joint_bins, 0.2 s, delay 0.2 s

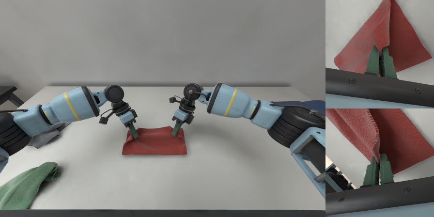R joints 101 25 -86 81 -72 83 -1, 479 -58 860, -40 34 -85, 70 -49 -52, 5. L joints 100 36 -85 88 108 -84 -4, 470 129 858, -38 -34 -86, 70 50 -51, 5. Torso joints 411. Base. Head 0 46. Camera 192 0 1319, 70 0 -72, 0 -100 0

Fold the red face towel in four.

124 125 129 116 130 127 124 0 124 124 129 116 130 128 124 10 128 128 128 128 128 128
